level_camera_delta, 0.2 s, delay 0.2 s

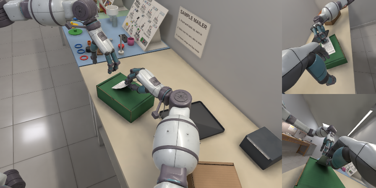R -16 558 670, -59 62 52, -38 -78 50, 0, tips 22 52 152, 30 67 154, 6 70 153. L -152 548 789, -8 99 6, -84 -10 54, 78, tips 21 -9 153, 30 -107 155, 6 -108 154. Base. Camera 690, 4 68 74, 100 -6 0

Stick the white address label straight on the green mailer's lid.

R509526493500500500500t501506498i500494498m500497498 L506504500500500500501t500500500i500500500m500500500 B500500500
